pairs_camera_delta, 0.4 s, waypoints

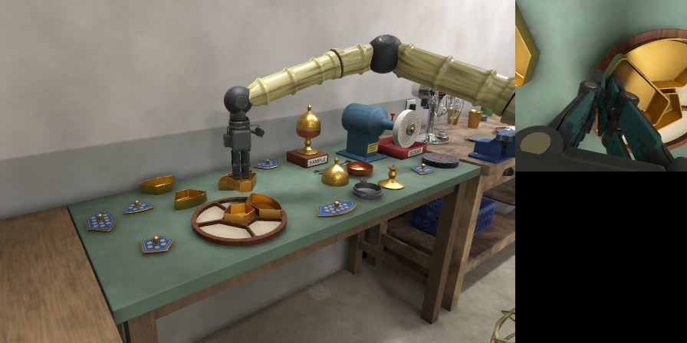R -53 6 1130, 1 94 34, 25 32 -91, 5. Base. Camera 499, -1 -94 -34

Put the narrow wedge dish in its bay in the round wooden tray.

position x=-28 y=+25 z=+2 rotation rx=+0.3 ry=+2.0 rz=+1.2 grip=-4 | base forward=+0 left=+0 turn_left=+0.0
